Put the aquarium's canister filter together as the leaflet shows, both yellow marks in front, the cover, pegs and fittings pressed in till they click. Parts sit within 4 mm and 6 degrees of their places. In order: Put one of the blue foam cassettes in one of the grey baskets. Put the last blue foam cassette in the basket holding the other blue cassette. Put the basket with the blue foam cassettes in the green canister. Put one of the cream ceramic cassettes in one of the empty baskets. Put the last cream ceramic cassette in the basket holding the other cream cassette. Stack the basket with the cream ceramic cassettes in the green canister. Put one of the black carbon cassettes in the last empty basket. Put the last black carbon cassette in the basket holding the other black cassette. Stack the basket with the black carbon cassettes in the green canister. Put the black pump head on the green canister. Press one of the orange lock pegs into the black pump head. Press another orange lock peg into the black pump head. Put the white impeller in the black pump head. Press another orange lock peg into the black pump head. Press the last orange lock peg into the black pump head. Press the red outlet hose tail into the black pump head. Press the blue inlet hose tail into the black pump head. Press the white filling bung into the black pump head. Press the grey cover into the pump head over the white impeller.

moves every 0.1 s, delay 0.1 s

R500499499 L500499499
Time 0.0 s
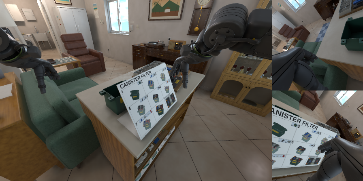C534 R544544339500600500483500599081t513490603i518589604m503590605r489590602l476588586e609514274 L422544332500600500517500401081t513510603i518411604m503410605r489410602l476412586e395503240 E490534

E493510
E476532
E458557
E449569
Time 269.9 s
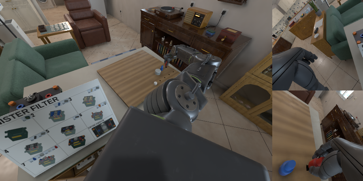C552 R565627429500600500492500600016t513524604i520552605m504554605r492534550l483533546e575563334 L371539231500600500589500455081t513510603i518411604m503410605r489410602l476412586e428497153 E437552

R446465485500491500500t502525490i498488495m500487495l500501498
R440469483500490500500t502528488i498486494m500485493r500501498
R437472483500490500500
R436474482500490501500i498487495l500501499
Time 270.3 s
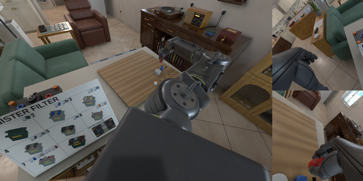C552 R548616425501600500482500598016t513525604i520551605m504554605r492534548l482533544e578560332 L371539231500600500589500455081t513510603i518411604m503410605r489410602l476412586e428497153 E437552

R435476481500490501500r499501499
R435477478499490501500e492496509
R435479476499490501500e490498510
R436481473500490500500
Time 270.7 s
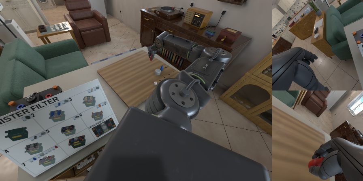C552 R526608419500600500471500596015t513525604i520551605m504554605r491535547l482534543e575558335 L371539231500600500589500455081t513510603i518411604m503410605r489410602l476412586e428497153 E437552

R437483471500490500500
R438484468500490500500
R438486467499490501500
R439488465499490501500
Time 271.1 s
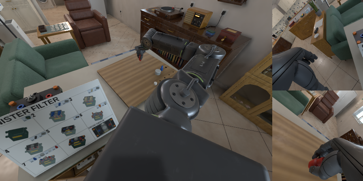C552 R504603409501600501460500592015t513525604i520551605m504554605r491535547l482534543e571556340 L371540231500600500589500455081t513510603i518411604m503410605r489410602l476412586e428497153 E437552

R440490463499490501500
R441491462500490500500e475494518
R442492460500490500500e473494518
R442493459500490500500e470493519
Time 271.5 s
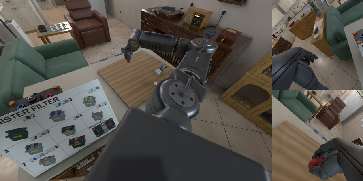C552 R483599397501600500450500587015t513525604i520551605m504554605r491535547l482534543e563554346 L371540231500600500589500455081t513510603i518411604m503410605r489410602l476412586e429497153 E437552

R443494458500490501500
R443495458499490501500
R444496457499490501500
R444496457500490500500
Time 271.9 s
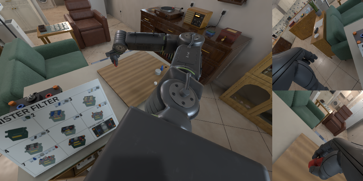C552 R464597383500600500440500580015t513525604i520551605m504554605r491535547l482534543e551550352 L371539231500600500589500455081t513510603i518411604m503410605r489410602l476412586e429497153 E437552

R444496456500490500500
R444496456500490500500e450487513
R444496456500490501500e447487510
R445497457500490501500e444485506
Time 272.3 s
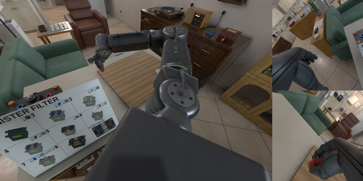C552 R444597369501600500431500573015t513525604i520551605m504554605r491535547l482534543e534546357 L371540231500600500589500455081t513510603i518411604m503410605r489410602l476412586e429497153 E437552

R445497457500490501500
R445496457500490500500
R444495457500490500500
R444496456500490501500
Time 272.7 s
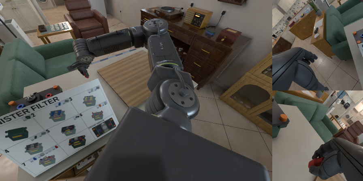C552 R425596355501600501423500564015t513525604i520551605m504554605r491535547l482534543e514542357 L371539231500600500589500455081t513510603i518411604m503410605r489410602l476412586e429497153 E437552

R444497456500490501500e441492487
R445497457500490501500
R446496458500491501500
R448496460500491501500
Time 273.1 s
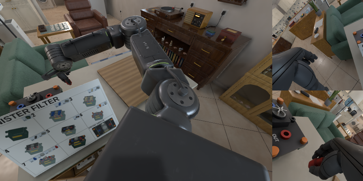C552 R406595340501600500416500555015t513525604i520551605m504554605r491535547l482534543e494540352 L372540230500600500589500455081t513510603i518411604m503410605r489410602l476412586e429497153 E437552

R454497464500492501500
R463497471500494501500
R475498480500496501500
hold
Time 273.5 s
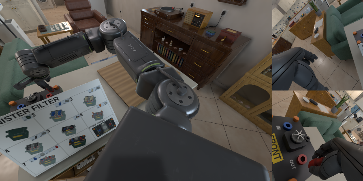C552 R390594329501600500412501547015t513525604i520551605m504554605r491535547l482534543e481540345 L372540230500600500589500455081t513510603i518411604m503410605r489410602l476412586e430497153 E437552

Rt501527488r500501500l500501500
R500499500500499501500
R501499500
hold
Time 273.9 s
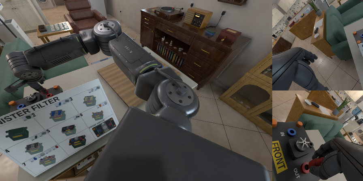C552 R388594327500600500411500546015t512525604i520551605m504554605r491536547l482535543e479540344 L372539230500600500589500455081t513510603i518411604m503410605r489410602l476412586e429497153 E437552

hold
R501502499
R500504498501500501500e497500498
R500506498e495500497
R501506498
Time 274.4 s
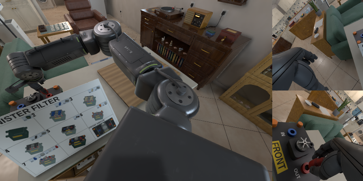C552 R388595327500600501411499546015t512525604i520551605m504554605r491536547l482535543e479540344 L372540230500600500589500455081t513510603i518411604m503410605r489410602l476412586e429497153 E437552

R501505499
R501504499
R501502500
R502502500
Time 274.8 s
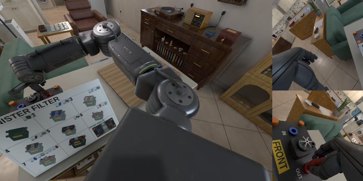C552 R388597326499600501411499546015t512525604i520551605m504554605r491536547l482535543e479541344 L372540230500600500589500455081t513510603i518411604m503410605r489410602l476412586e429497153 E437552

R502502500
R501503500
R501504500
R501504500
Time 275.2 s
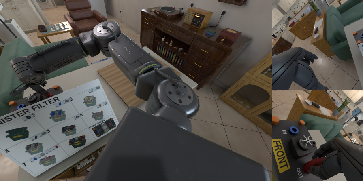C552 R388598326499600501411499546015t512525604i520551605m504554605r491536547l482535543e479542344 L372540230500600500589500455081t513510603i518411604m503410605r489410602l476412586e429497153 E437552

hold
hold
hold
hold
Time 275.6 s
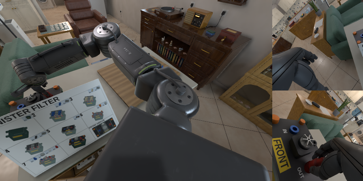C552 R388599327499600501411499546015t512525604i520551605m504554605r491536547l482535543e479542344 L372540230500600500589500455081t513510603i518411604m503410605r489410602l476412586e429497153 E437552

R501503499
R501507499
R501510499
R501511500
R501514500
